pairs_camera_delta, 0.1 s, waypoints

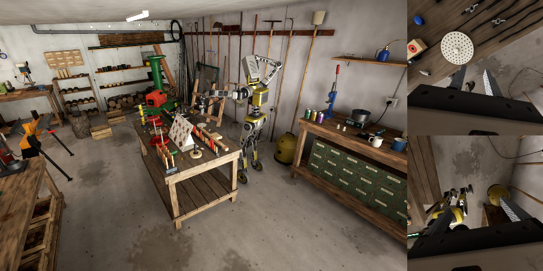R 650 -774 2501, 5 87 48, 72 -37 59, 110. L -14 -296 2545, 5 87 48, 24 -48 84, 40. Base. Camera 1878, -5 -87 -48

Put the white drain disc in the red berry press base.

R: position x=+0 y=+0 z=+0 | L: position x=-6 y=+11 z=-18 rotation rx=+0.0 ry=+0.2 rz=+0.2 | base forward=+0 left=+0 turn_left=+0.0
